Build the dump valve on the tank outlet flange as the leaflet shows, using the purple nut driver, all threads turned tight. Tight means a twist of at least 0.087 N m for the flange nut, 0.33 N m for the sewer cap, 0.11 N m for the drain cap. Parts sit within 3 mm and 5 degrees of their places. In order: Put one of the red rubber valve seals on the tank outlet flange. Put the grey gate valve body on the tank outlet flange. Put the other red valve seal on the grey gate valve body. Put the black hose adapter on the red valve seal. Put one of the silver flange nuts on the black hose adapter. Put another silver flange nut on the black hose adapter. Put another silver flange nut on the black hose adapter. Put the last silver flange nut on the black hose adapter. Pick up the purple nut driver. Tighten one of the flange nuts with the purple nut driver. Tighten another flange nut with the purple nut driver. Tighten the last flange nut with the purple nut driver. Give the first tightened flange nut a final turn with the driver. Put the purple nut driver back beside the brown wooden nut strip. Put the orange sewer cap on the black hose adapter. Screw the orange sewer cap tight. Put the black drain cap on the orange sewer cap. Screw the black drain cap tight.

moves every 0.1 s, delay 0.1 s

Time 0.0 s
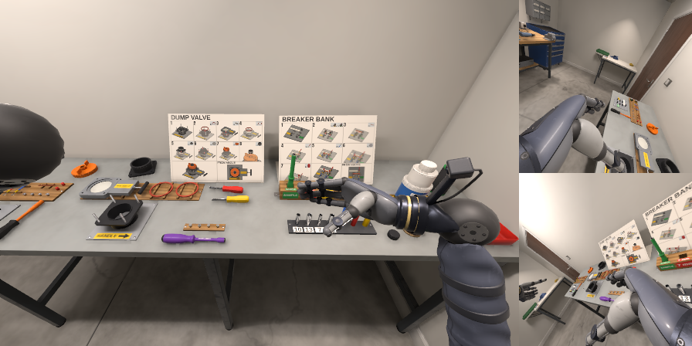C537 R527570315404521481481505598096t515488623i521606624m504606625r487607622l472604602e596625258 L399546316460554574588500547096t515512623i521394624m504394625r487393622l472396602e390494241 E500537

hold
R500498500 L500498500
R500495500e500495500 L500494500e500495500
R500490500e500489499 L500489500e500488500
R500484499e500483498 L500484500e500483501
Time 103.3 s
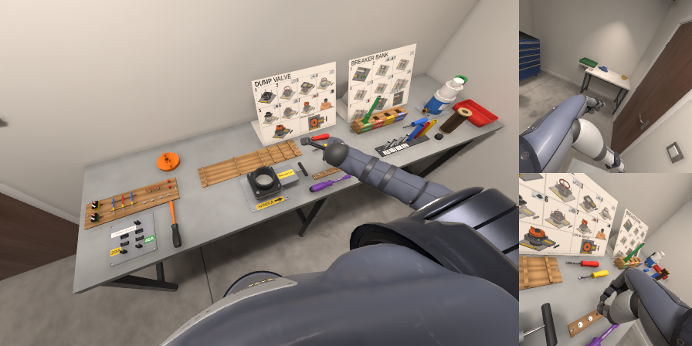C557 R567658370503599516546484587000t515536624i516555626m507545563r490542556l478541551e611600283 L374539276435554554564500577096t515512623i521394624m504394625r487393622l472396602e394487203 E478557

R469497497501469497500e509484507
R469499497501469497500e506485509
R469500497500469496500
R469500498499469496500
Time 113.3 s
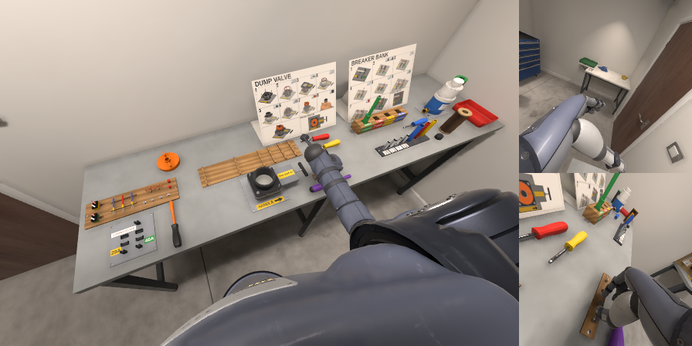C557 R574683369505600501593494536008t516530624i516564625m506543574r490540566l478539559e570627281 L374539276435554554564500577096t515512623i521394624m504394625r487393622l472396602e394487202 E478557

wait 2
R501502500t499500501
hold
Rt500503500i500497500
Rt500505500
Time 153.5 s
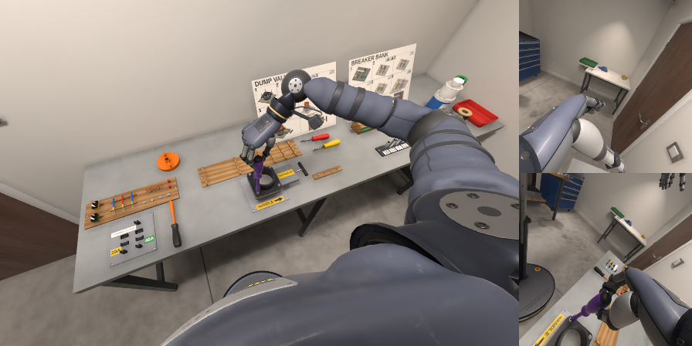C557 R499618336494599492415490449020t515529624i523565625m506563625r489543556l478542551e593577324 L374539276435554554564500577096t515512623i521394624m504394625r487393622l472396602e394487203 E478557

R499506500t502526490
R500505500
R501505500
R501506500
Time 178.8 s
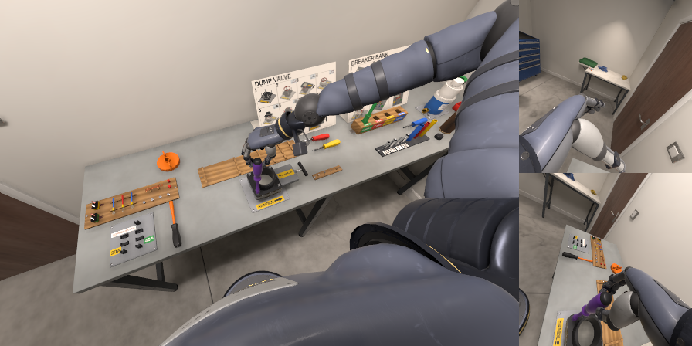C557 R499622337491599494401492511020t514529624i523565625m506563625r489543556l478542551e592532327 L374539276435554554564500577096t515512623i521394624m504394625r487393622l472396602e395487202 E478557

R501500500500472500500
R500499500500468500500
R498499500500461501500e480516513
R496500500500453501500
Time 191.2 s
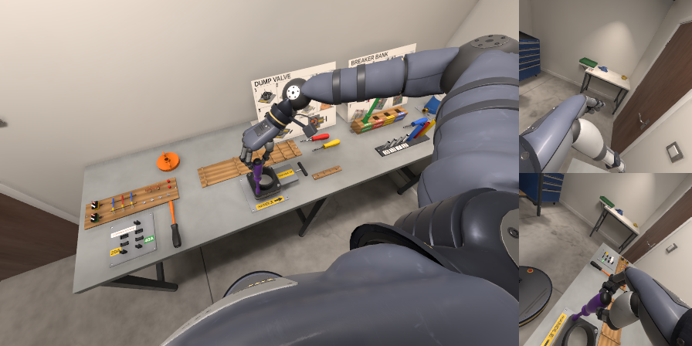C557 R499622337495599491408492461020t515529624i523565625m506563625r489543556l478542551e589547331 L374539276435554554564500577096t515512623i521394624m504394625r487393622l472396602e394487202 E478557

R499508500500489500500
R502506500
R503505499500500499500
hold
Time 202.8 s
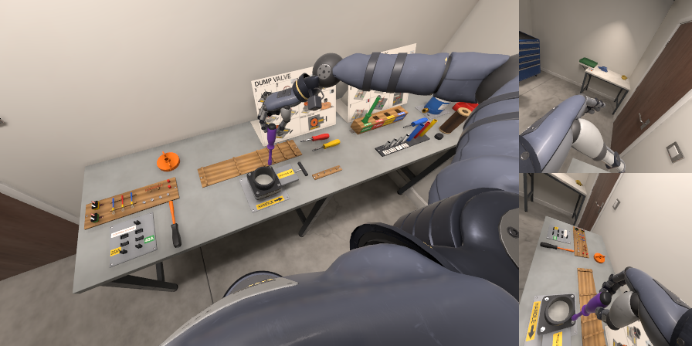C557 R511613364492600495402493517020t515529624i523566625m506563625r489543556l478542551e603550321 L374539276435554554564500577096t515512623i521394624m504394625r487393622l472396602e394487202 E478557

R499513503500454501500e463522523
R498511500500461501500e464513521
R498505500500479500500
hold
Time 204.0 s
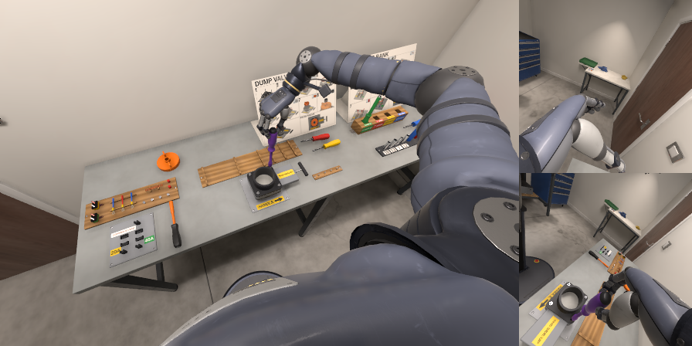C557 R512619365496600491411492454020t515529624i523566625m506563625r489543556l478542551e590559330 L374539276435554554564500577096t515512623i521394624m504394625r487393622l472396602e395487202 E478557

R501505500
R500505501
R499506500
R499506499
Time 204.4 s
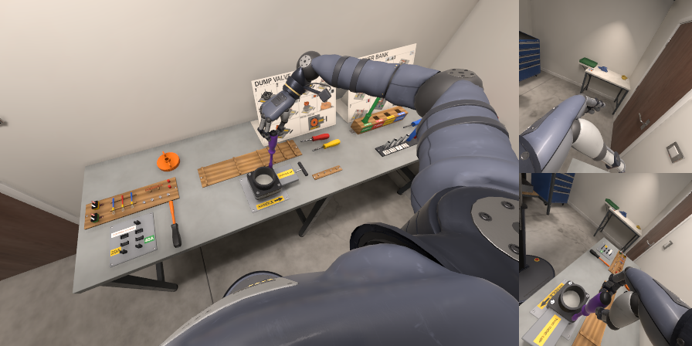C557 R512622365496600492411492454020t515529624i523566625m506563625r489543556l478542551e589560330 L374539276435554554564500577096t515512623i521394624m504394625r487393622l472396602e394487202 E478557

R500505499
hold
R501505500500500500500
Rt503526490i498481493
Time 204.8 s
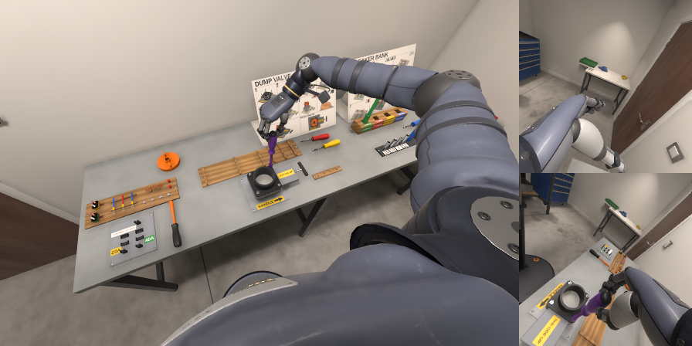C557 R512622365495600492411492454020t515529624i523566625m506563625r489543556l478542551e589561331 L374539276435554554564500577096t515512623i521394624m504394625r487393622l472396602e394487203 E478557

hold
R502505500500512499500
R502506499500533499500
R503506498500544500500e536489478
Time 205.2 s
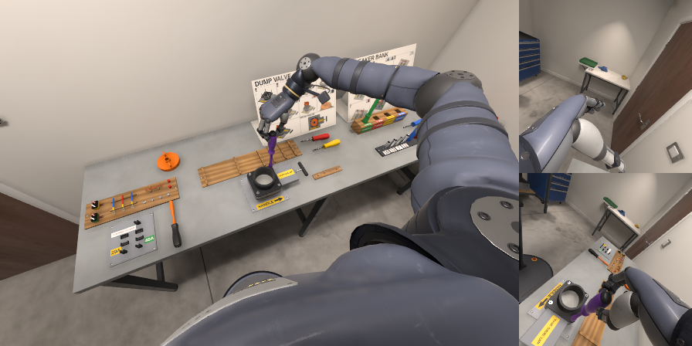C557 R512622365495600493409492460020t514529624i525565625m506563625r489543556l478542551e591561329 L374539276435554554564500577096t515512623i521394624m504394625r487393622l472396602e395487203 E478557

R504506498500541500500e528485482
R503506499500536500500e520486486
R501506499499533500500e515488489
R500506499499530500500t507526491
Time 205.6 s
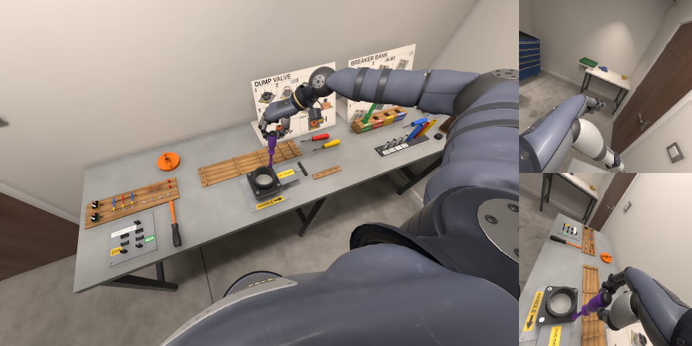C557 R512623366492600497401493511020t513529623i525565625m506563625r489543556l478542551e602555322 L374539276435554554564500577096t515512623i521394624m504394625r487393622l472396602e394487203 E478557

R501506499499527500500
R501506498500526500500e502495498
R502506498500527499500
R501506498499530499500
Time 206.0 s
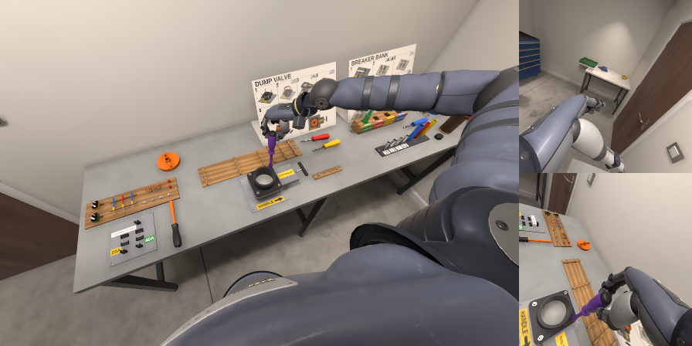C557 R512623365491600501417492555020t514529624i525565625m506563625r489543556l478542551e606552319 L374539276435554554564500577096t515512623i521394624m504394625r487393622l472396602e395487203 E478557

R501506499499533500500
R500506500500535500500
R500506500500542499500
R500506499500550499500e466514524
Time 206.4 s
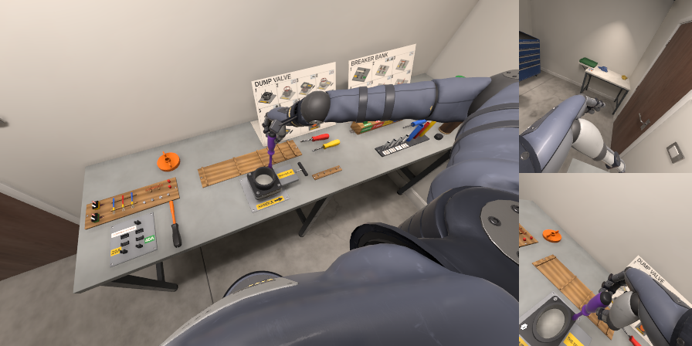C557 R512623365492600504450492586020t514529624i525565625m506563625r489543556l478542551e604555321 L374539276435554554564500577096t515512623i521394624m504394625r487393622l472396602e394487203 E478557

R499506499500554500500e454512529
R498506500500555499500
R499506500499555499500
R499506499499555499500t507526491i496481493e445516519
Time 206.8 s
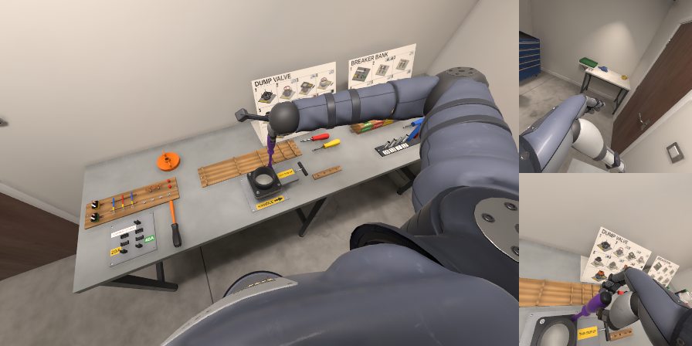C557 R512623365496600509523492597020t514529624i525565625m506563625r489543556l478542551e588560332 L374539276435554554564500577096t515512623i521394624m504394625r487393622l472396602e394487203 E478557

R499506499499555499500e445501517
R499506500499554498500e447492514
R500503501499537498500e468496507
R500499500499513499500
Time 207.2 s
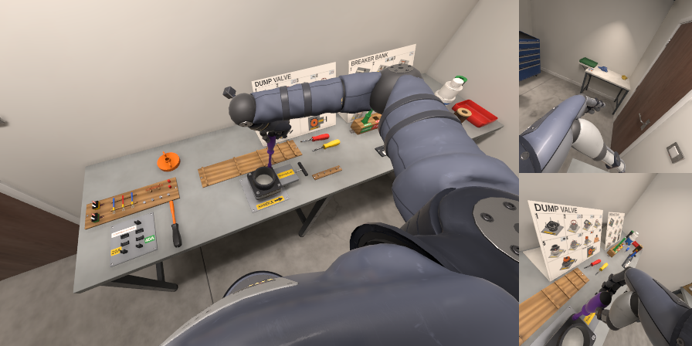C557 R512623364503600508585493552020t516529624i524565625m506562625r489543556l478542551e566562339 L374539276435554554564500577096t515512623i521394624m504394625r487393622l472396602e394487203 E478557

R502499500500484499500e511492499
R503499500500461500500
R504499499500449500500e542482492
R503499499500446500500e549483487
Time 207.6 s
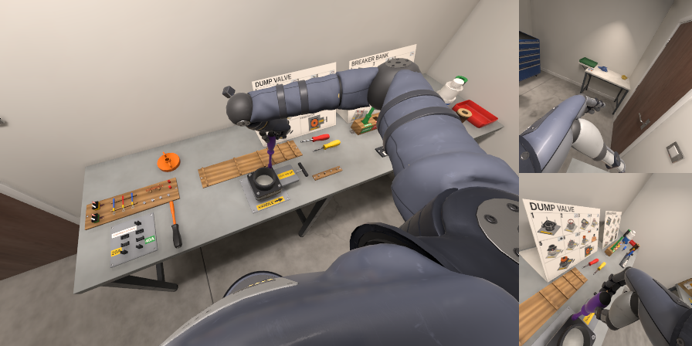C558 R512623364503600508576492564020t517528624i524565625m506562625r489543556l478542551e569559338 L374540276435554554564500577096t515512623i521394624m504394625r487393622l472396602e395487202 E478557

R502499500500446500500
R501499501500446501500e556489475
R501500501500446501500t503527490m500494497
R502500501500446501500e546491472
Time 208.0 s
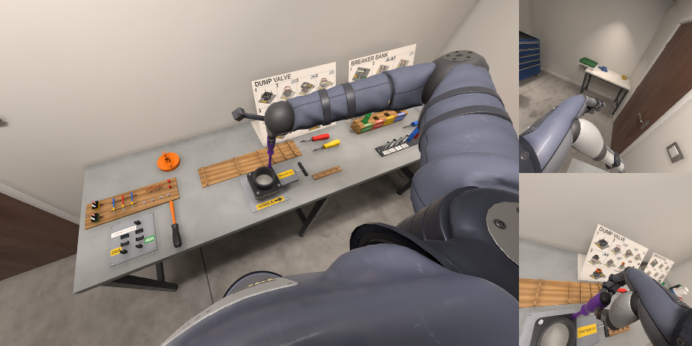C557 R512623364497600507508493599020t517528624i523565625m506562625r489543556l478542551e590553331 L374539276435554554564500577096t515512623i521394624m504394625r487393622l472396602e394487203 E478557

R502500501500452501500
R501500501500460501500
R500500501500465501500
R500500502500469501500e502485497
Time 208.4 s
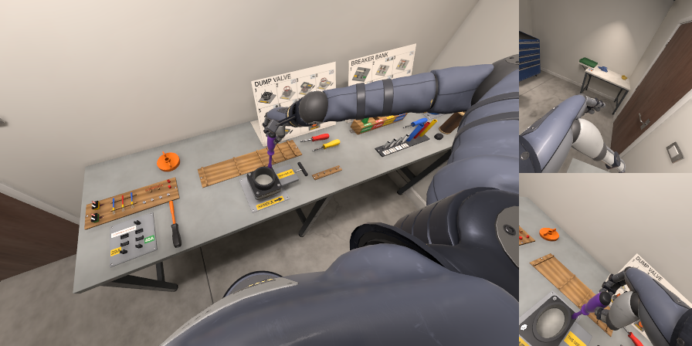C557 R512623364493600503442493581020t517528624i523565625m506562625r489543556l478542551e603549321 L374539276435554554564500577096t515512623i521394624m504394625r487393622l472396602e394487203 E478557

R500500503500474501500t502527490m500494498
R500499503500477501500
R500499502500478500500e498503502
R500499501500478500500
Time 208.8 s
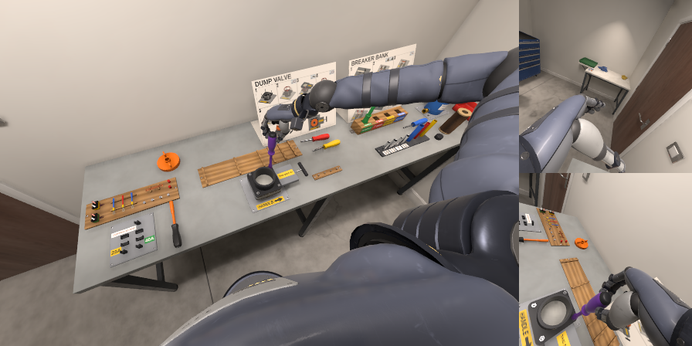C557 R513623364491600500415493552020t515528624i523565625m506562625r489543556l478542551e603544321 L374539276435554554564500577096t515512623i521394624m504394625r487393622l472396602e395487203 E478557

R500500500500475500500e500522502
R499499501500470500500e495528504 Le500500499
R500500501500466500500e490529507
R499500501500461501500
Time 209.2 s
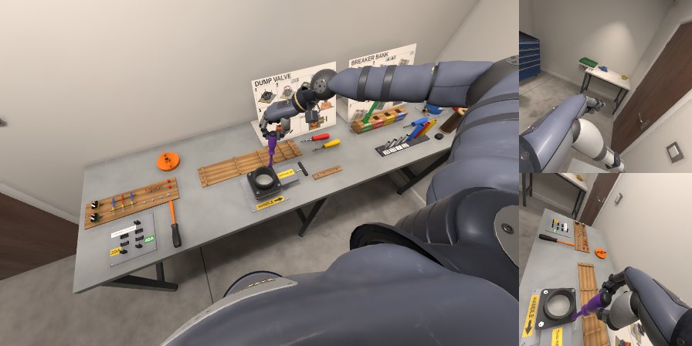C557 R512622365493600497402493517020t515528624i523565625m506563625r489543556l478542551e602552322 L374539276435554554564500577096t515512623i521394624m504394625r487393622l472396602e394487202 E478557

R498500501500453501500
R498501500500460500500
R498505500500479500500
R500506500
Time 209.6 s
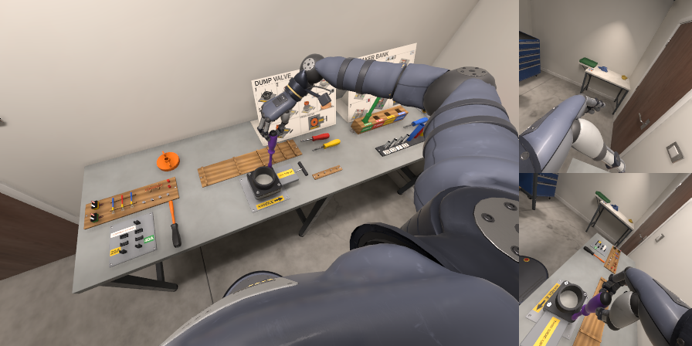C557 R512622365494600493407492464020t514528624i523565625m506563625r489543556l478542551e591559329 L374538276435554554564500577096t515512623i521394624m504394625r487393622l472396602e394487202 E478557

hold
R503506499500500499500
hold
hold
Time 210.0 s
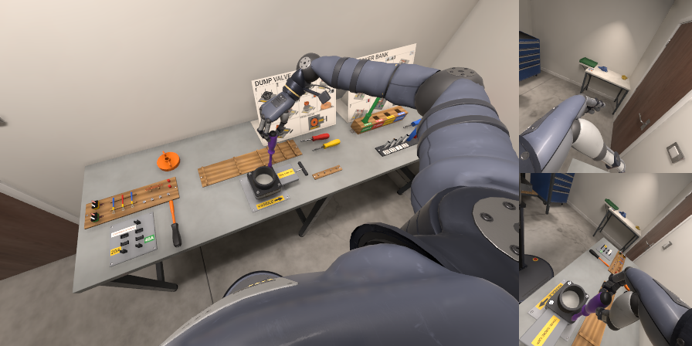C557 R512622365494600493412492454020t515529624i523565625m506563625r489543556l478542551e589560331 L374538276435554554564500577096t515512623i521394624m504394625r487393622l472396602e395487203 E478557

R501506501500523499500
R502506500500544499500
R505506498500546499500t505526491i497481494m500492497e533488479
R505506498500538499500e522485485
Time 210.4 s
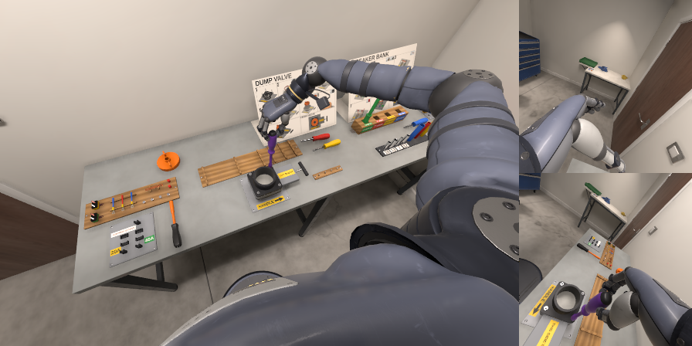C557 R512622365493600494402492483020t514529624i524565625m506563625r489543556l478542551e598558326 L374539276435554554564500577096t515512623i521394624m504394625r487393622l472396602e395487202 E478557

R503507499500535500500e517485488
R500507500500532500500
R500507499500528500500
R501507498499525500500e503492498
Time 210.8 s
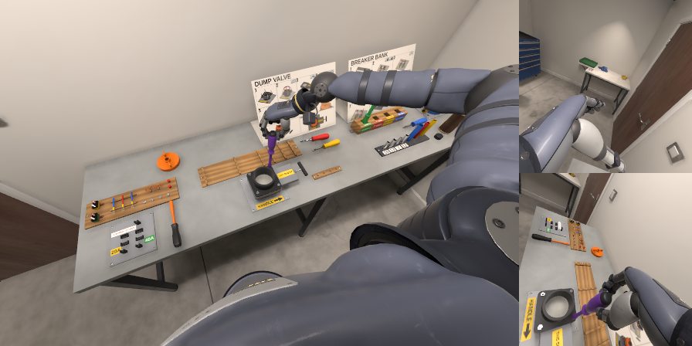C557 R512623366491600499406492534020t514529624i523565625m506563625r489543556l478542551e604553321 L374539276435554554564500577096t515512623i521394624m504394625r487393622l472396602e394487203 E478557

R502507497499525500500
R502507497499526499500
R501507498500530499500
R500507499500533500500
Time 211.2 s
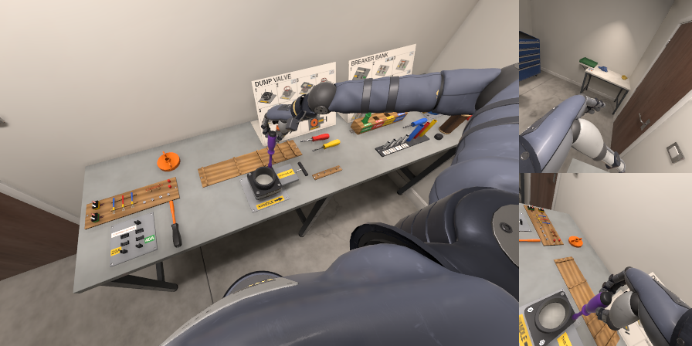C557 R512623365491600501425493566020t514529624i523565625m506563625r489543556l478542551e605551320 L374539276435554554564500577096t515512623i521394624m504394625r487393622l472396602e394487203 E478557

R500507498500537500500
R499507498499544500500e476512518
R499507498499551500500e462511526
R498506498500554500500e451514529
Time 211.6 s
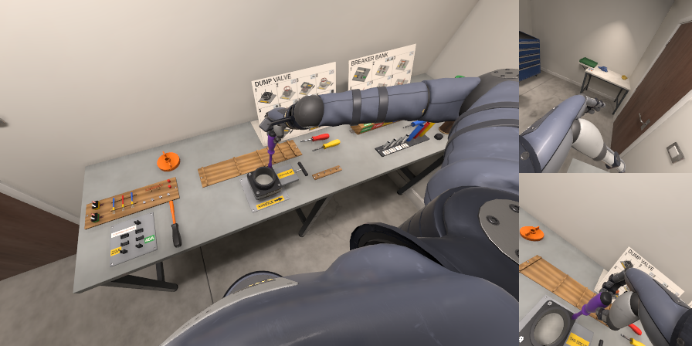C557 R513623365493600506470492595020t514529624i523565625m506563625r489543556l478542551e601556324 L374539276435554554564500577096t515512623i521394624m504394625r487393622l472396602e394487203 E478557

R498507498500555499500e445515528
R498506499499555499500e443517523
R498507499499555499500e445515518
R498507499499555499500e446504515
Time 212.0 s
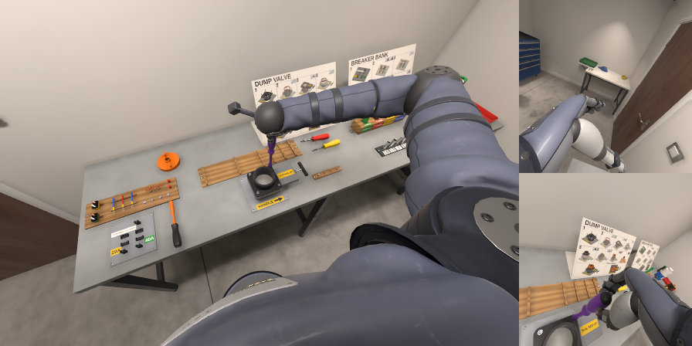C557 R512623365499600509547493588020t514529624i523565625m506563625r489543556l478542551e580562335 L374539276435554554564500577096t515512623i521394624m504394625r487393622l472396602e395487203 E478557

R498505499500549499500e454497511
R498502500500529499500e475497505
R500499501500504500500
R502499501500477501500e517489498
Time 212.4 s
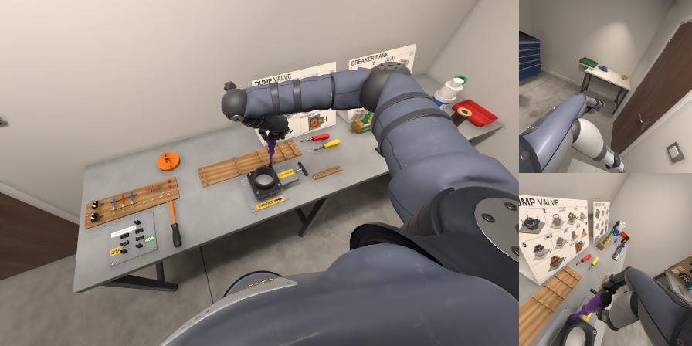C557 R512623364506600507591492542020t514529624i523565625m506563625r489543556l478542551e563562339 L374539276435554554564500577096t515512623i521394624m504394625r487393622l472396602e395487203 E478557

R503500501501456501500 Le498502500
R503499499501447501500
R502499499500446500500t504525491i498482493m500493497e550485485
R501500500500446500500 Le500500500
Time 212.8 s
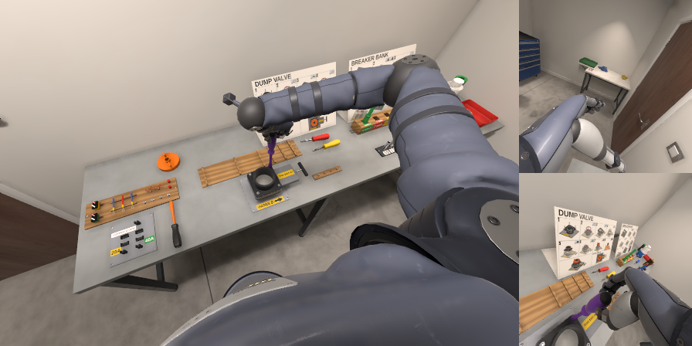C557 R512623364502600509565492575020t515529624i523565625m506563625r489543556l478542551e575557336 L374539276435554554564500577096t515512623i521394624m504394625r487393622l472396602e394487202 E478557

R500500501500445501500e552487475
R501500501500445501500
R501500501500447501500
R502500501500455501500e529491479 Le500499500
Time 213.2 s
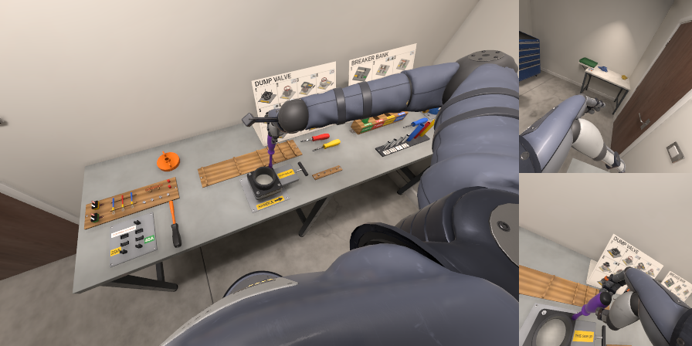C557 R512622364495600506482493598020t515529624i523565625m506563625r489543556l478542551e596551327 L374539276435554554564500577096t515512623i521394624m504394625r487393622l472396602e394487202 E478557

R501500501500462501500t504526490i497481493
R500500501499466501500
R499500501499470501500
R499500502500475501500e498486501
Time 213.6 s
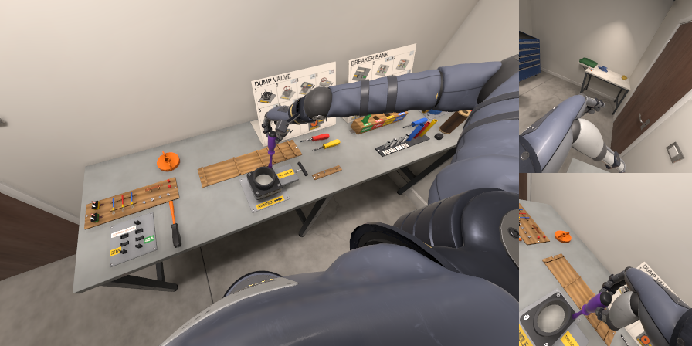C557 R513623364493600503434493575020t515528624i523565625m506563625r489543556l478542551e604547321 L374539276435554554564500577096t515512623i521394624m504394625r487393622l472396602e394487203 E478557

R500500502500478501500
R501500502500478500500e498503502
R500500501500477500500e501517501
R499500500500473500500e498525503 Le500498501
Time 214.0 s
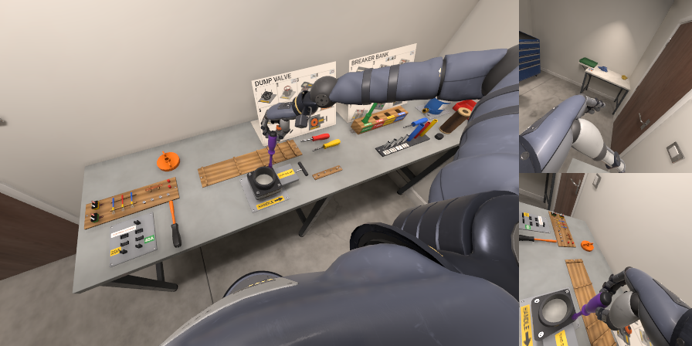C557 R513622365492600499410493543020t515528624i522565625m506563625r489543556l478542551e603544321 L374538276435554554564500577096t515512623i521394624m504394625r487393622l472396602e394487202 E478557

R499500501500468500500e493527505
R499500501500465501500e485527510
R499500501500459501500
R498500500500453501500
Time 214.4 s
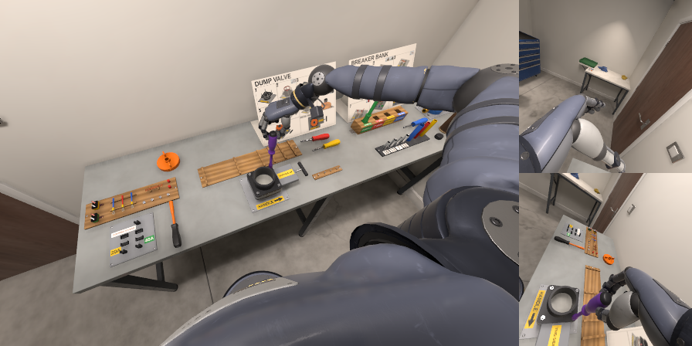C557 R512623365493600495400493500020t515529624i522565625m506563625r489543556l478542551e600556324 L374539276435554554564500577096t515512623i521394624m504394625r487393622l472396602e394487203 E478557

R498502500500465500500
R499506500500484500500
R501506500
R502506499
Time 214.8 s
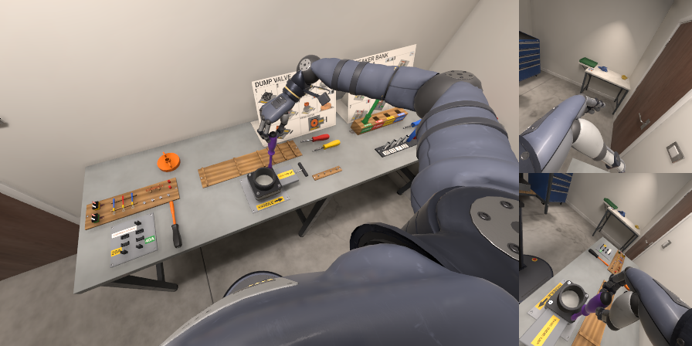C557 R512624365494600492411491455020t515529624i522565625m506563625r489543556l478542551e590561330 L374540276435554554564500577096t515512623i521394624m504394625r487393622l472396602e394487203 E478557

hold
hold
R502506502500523498500
R502507501500544498500
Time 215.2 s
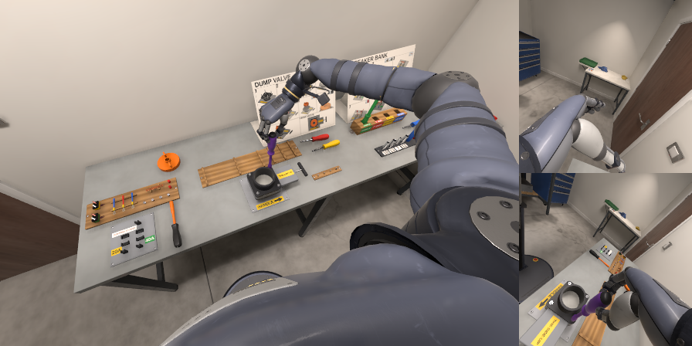C557 R512624365494600492412491454020t515529624i522565625m506563625r489543556l478542551e589561331 L374539276435554554564500577096t515512623i521394624m504394625r487393622l472396602e394487203 E478557

R504507498500546499500e536486478
R505507497500538500500e523485485
R504507499500535500500e517486488
R501507500500532500500
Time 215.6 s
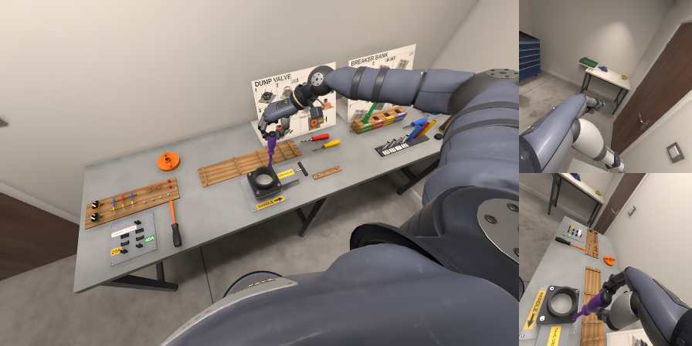C557 R512623366492600496400493505020t515529624i522565625m506563625r489543556l478542551e601556323 L374539276435554554564500577096t515512623i521394624m504394625r487393622l472396602e394487203 E478557

R500507499500528500500
R501507498500525499500e503492498
R502507497499525499500t503526491i499481494m500492497e501495500
R502507497499526500500e500504500 Le501502498
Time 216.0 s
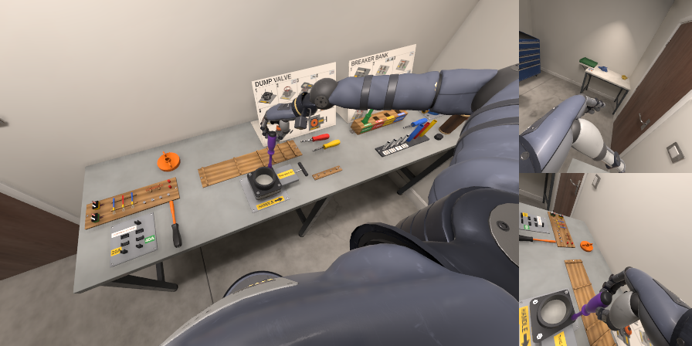C557 R513623365491600500414492551020t515529623i522565625m506563625r489543556l478542551e606551320 L374539276435554554564500577096t515512623i521394624m504394625r487393622l472396602e394487203 E478557

R501507498500530500500
R501507499500533500500
R500507499500536500500
R499507499500544500500t507525491
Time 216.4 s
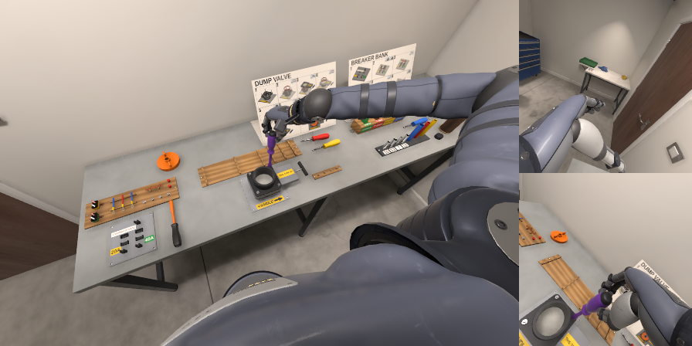C557 R512623365492600504443492582019t512529623i525565625m506563625r489543556l478542551e605553321 L374538276435554554564500577096t515512623i521394624m504394625r487393622l472396602e394487203 E478557

R499507498499551500500e463513525
R498506498499554500500e451512529
R498506499500555499500e445514528
R498507499500555499500e444518523
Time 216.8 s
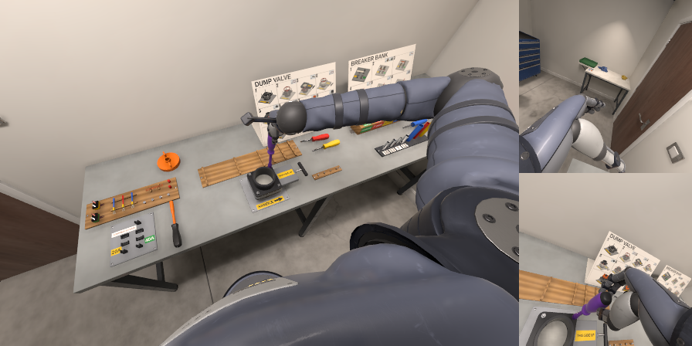C557 R512623365495600508509493599019t513529623i525565625m506563625r489543556l478542551e591559330 L374539276435554554564500577096t515512623i521394624m504394625r487393622l472396602e394487203 E478557

R498507499499555499500e444516518
R498507499499555499500t508525491i496481493e446505515
R498505499500549499500e454497511
R499502500500529499500e474493506
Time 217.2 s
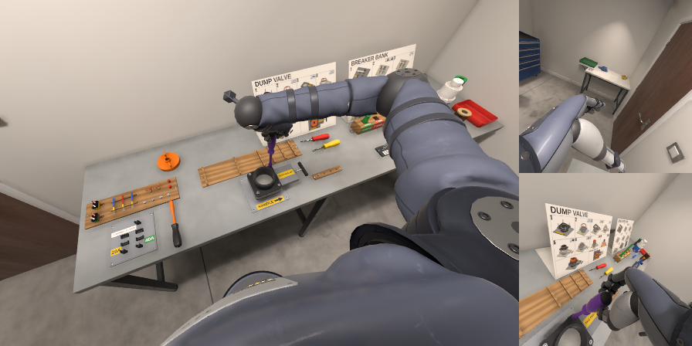C557 R512623364502600508578493562019t513529623i525565625m506563625r489543556l478542551e569563338 L374539276435554554564500577096t515512623i521394624m504394625r487393622l472396602e394487203 E478557

R500499501500504500500
R502498502500477500500
R503499501501456500500
R503499499501447501500i496481493m500494498e544483490
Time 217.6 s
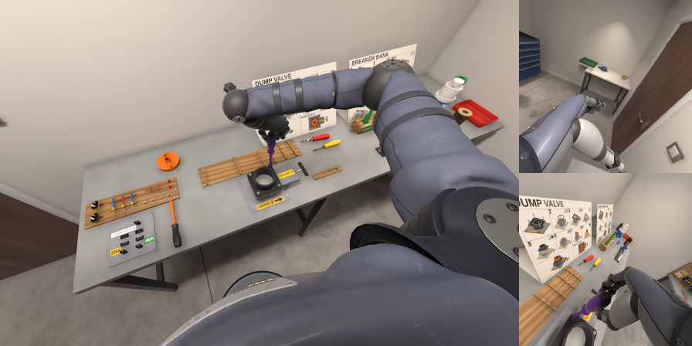C558 R512623364504600507584492554020t516529624i525565625m506562625r489543556l478542551e566560338 L374539276435554554564500577096t515512623i521394624m504394625r487393622l472396602e395487202 E478557

R502499499500446501500
R501499500500446500500e553485480
R501499501500445500500t504525492m501495498
R501499501500445501500
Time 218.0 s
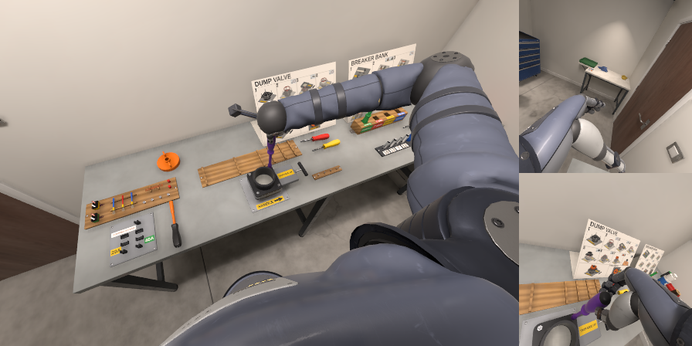C557 R512623364499600508532493595020t516528624i524565625m506562625r489543556l478542551e585554333 L374539276435554554564500577096t515512623i521394624m504394625r487393622l472396602e394487203 E478557

R501499501500447502500e543491473
R501500501500454502500
R500500501500462501500t503524492i497482494m500495498
R500500501500466501500e507486493
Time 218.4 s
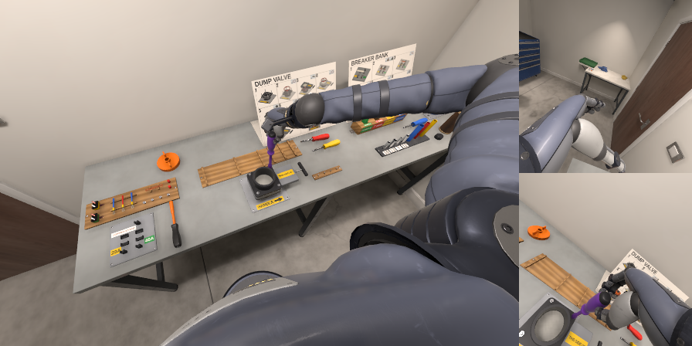C557 R512623364494600504456494590020t516528624i524565625m507562625r489543556l478542551e602550322 L374539276435554554564500577096t515512623i521394624m504394625r487393622l472396602e394487203 E478557

R499500501500470501500m500496498
R500500502500475501500t503523492
R500500502500478501500m500495498
R500500502500478501500e498506502
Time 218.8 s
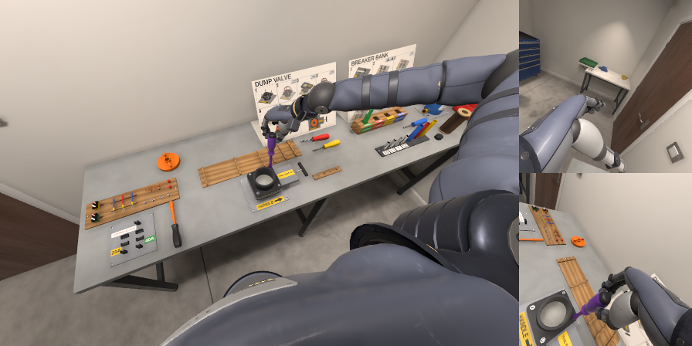C557 R513623364492600501420493560020t516528624i525565625m507562625r489543556l478542551e604545321 L374539276435554554564500577096t515512623i521394624m504394625r487393622l472396602e394487203 E478557

R500499501500477500500e499518502
R500499500500473500500e498525502 Le500500499
R499499500500468500500e493527505
R499499500500465501500e486529509
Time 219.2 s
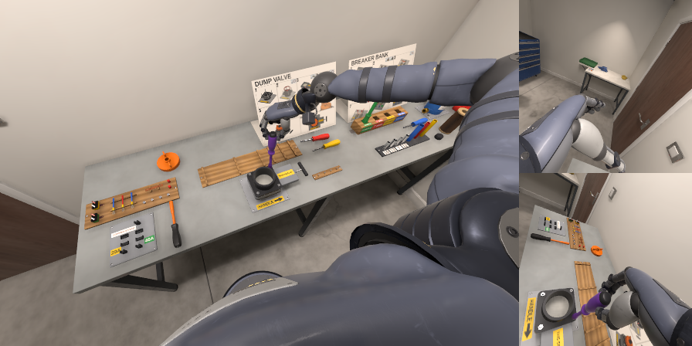C557 R513623365492600498405493531020t515528624i525565625m507562625r489543556l478542551e603550322 L374539276435554554564500577096t515512623i521394624m504394625r487393622l472396602e394487202 E478557

R499500501500459501500
R498500501500453500500
R497502500500465500500
R498506500500484500500
